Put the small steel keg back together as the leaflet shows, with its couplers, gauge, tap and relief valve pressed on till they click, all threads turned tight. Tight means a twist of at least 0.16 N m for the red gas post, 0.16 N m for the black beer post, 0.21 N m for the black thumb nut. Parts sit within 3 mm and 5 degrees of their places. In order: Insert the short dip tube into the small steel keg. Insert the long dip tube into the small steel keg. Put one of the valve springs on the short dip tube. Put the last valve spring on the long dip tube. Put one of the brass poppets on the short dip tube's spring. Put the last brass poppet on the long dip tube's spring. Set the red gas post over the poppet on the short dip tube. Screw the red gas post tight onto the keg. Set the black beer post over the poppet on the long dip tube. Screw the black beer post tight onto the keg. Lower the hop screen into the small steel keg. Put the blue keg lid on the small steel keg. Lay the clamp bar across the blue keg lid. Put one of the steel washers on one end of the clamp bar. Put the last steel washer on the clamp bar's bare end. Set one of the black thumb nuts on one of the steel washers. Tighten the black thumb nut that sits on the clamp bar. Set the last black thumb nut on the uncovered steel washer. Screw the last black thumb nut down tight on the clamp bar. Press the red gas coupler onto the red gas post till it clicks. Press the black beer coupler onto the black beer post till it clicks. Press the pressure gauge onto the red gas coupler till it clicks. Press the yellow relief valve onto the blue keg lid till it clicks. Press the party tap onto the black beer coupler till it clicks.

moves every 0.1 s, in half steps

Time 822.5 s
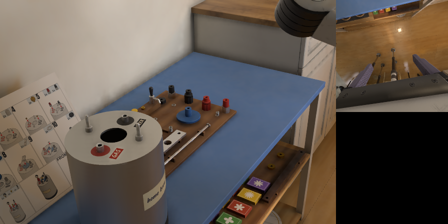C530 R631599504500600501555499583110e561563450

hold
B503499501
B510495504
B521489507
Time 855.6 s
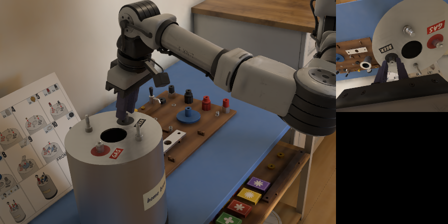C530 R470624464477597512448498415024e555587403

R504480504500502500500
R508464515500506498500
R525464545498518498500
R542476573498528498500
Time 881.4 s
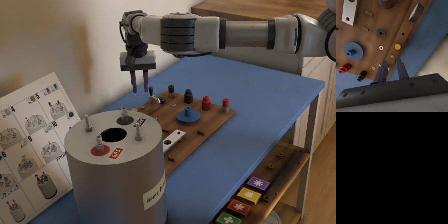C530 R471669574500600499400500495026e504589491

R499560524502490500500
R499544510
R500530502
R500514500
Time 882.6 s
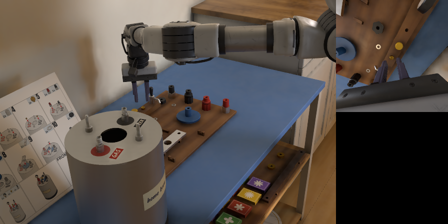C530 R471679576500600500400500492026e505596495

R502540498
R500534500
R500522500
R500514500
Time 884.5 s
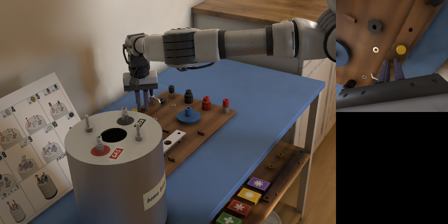C530 R471686576500600500400500492012e505600496

R501458494
R498430482
R496414465
R496412443
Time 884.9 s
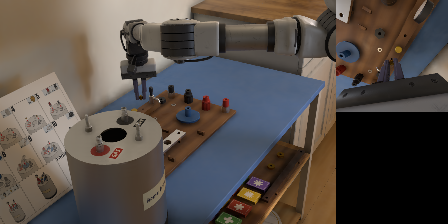C530 R471672571499600500400499492012e504592490

R497418425
R494424413
R494428411
R494428411498502500500
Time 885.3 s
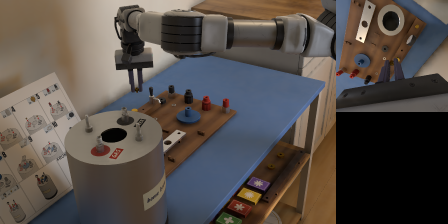C530 R469656553499600500400499493012e505582473

R494430411
R494428411
R494430411
R494430411
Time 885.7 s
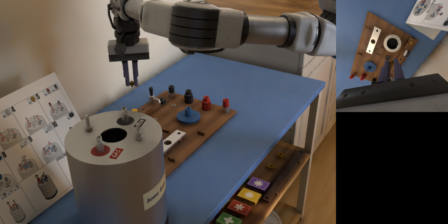C530 R468641535499600500400499493012e510573457

R494430413
R494428411
R494430411500502500500
R494432409
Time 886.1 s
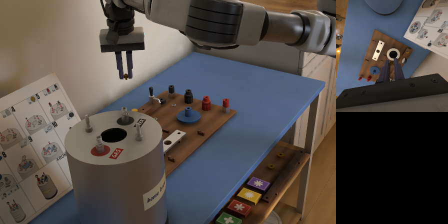C530 R466626516499600500400499494012e518565443

R492434409
R493440405
R491448400
R492460394
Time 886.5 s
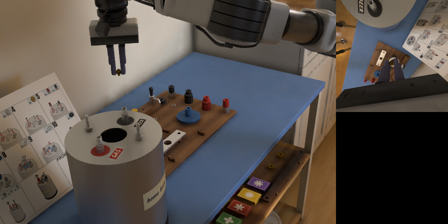C530 R465614496499600500400499494012e527560432

R492468390498502500500
R493480388
R493488388
R493496388
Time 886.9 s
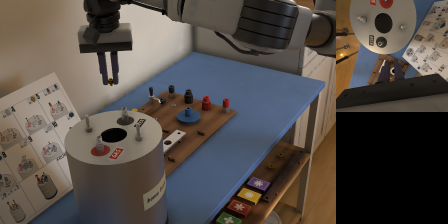C530 R463610473499600500400499495012e537560422

R493500386
R493500386
R493500388
R492500396
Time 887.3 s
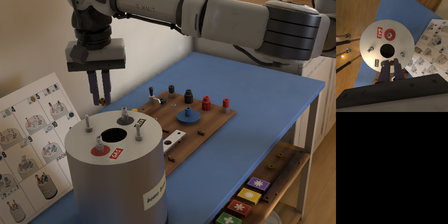C530 R461610450499600500400499495012e544562415

R493504407
R496516431500502500500
R497526453
R497526477
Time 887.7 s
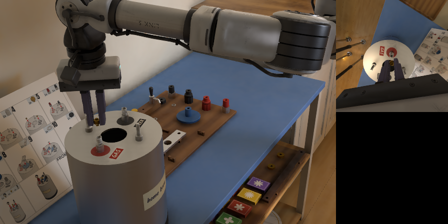C530 R460614436499600500400499496012e547565412

R499520492
R500512500
hold
R500500500
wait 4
R500502500
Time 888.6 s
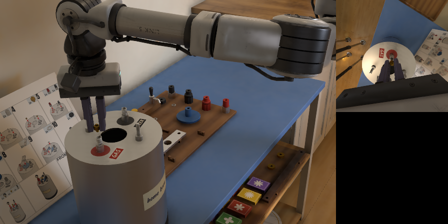C530 R460616436499600500400499496012e547566411

R500506498
R502512498500498498500
R502512498
R500512498
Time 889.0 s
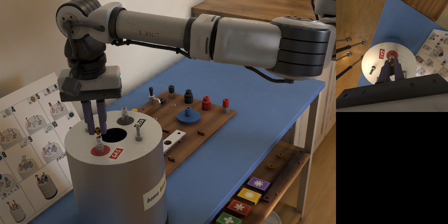C530 R460618436500600500400500495012e547567411

R500512498
R500512500
R500510500
hold
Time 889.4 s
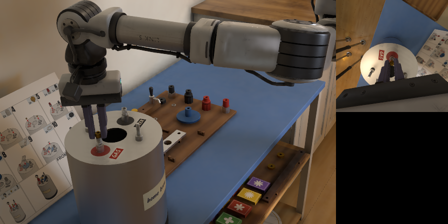C530 R460620436499600500400499495012e547568410

hold
hold
R500502500500500500514
hold
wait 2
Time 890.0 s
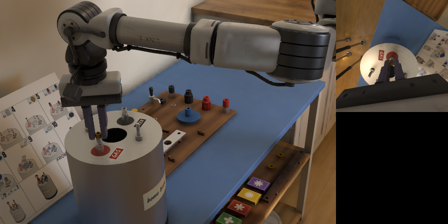C530 R460620436499600500400499495021e547569410

hold
hold
R500498500
R500484504
R499466508
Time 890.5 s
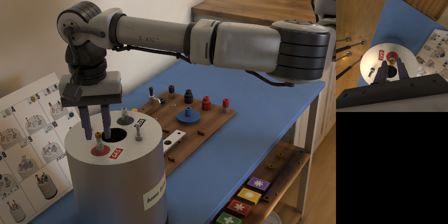C530 R460620436500600500400499495026e547568411

R494458534500504500500
R486464567500508500500
R481478596500512500500
R477492608500514500500
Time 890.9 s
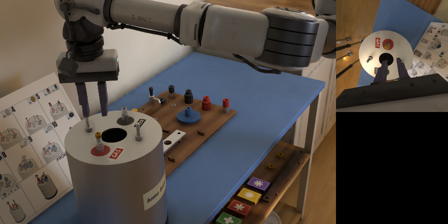C530 R458612448499600500400499500026e542564415

R477498612500514500500
R477500612500512500500
R477502614500512500500
R479504612500514500500
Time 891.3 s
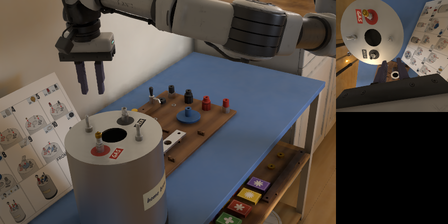C530 R453612471500600500400500509026e531564426

R479512612500516500500
R477520610500518500500
R478534606502520500500
R480544602502522500500
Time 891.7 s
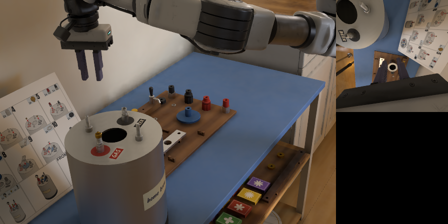C530 R449616494500600500402500522026e520566439

R481556596500522500500
R481564592500524500500
R482574587500524500500
R482576585502526502500
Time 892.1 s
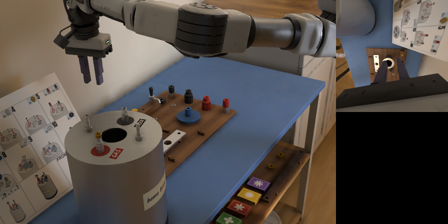C530 R446629514501600500408501538026e512573452

R484578583502526502500
R485578581502526500500
R486582569500522500500
R488584555500518502500
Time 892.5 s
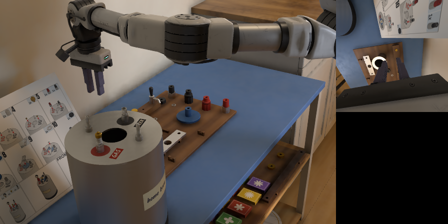C530 R443646530501600500416501554026e506583466

R492582537500512502500
R495578524
R499576512502502500500
R500572504
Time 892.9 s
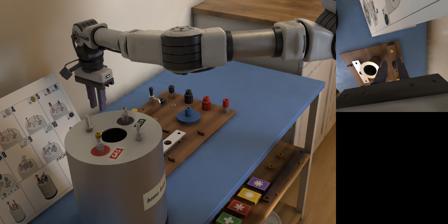C530 R442663536500600500419500559026e505592472

R500566500
R500562500
R500548500
R500534500
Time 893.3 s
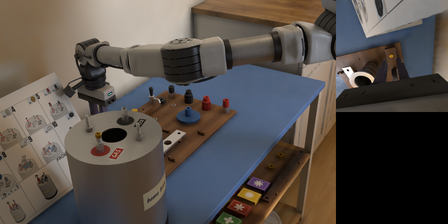C530 R442675536500600500419500559026e505599473

R498516498
hold
R500500500
hold
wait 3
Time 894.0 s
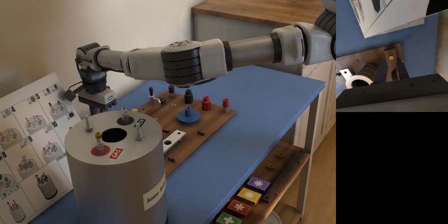C530 R442678536500600501419500559026e505600473

R500512498498500500500
R502526496
R502534498
R500532500
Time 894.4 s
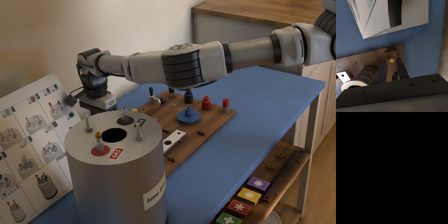C530 R442683535500600500419500559026e505602474

R500528500
R500520500
R500512500
R502508500
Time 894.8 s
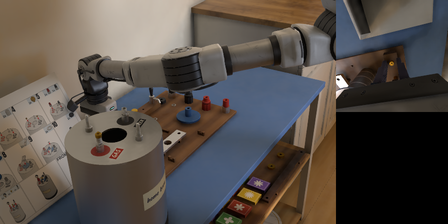C530 R442686535500600500419500559026e505604475

hold
hold
R500502500500500500474
hold
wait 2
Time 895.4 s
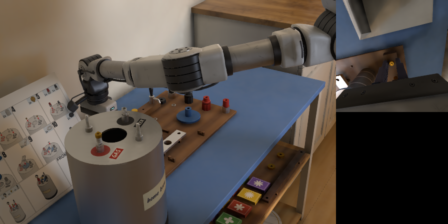C530 R442686535500600500419500559015e505604475

hold
hold
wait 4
R502484500
R502460500
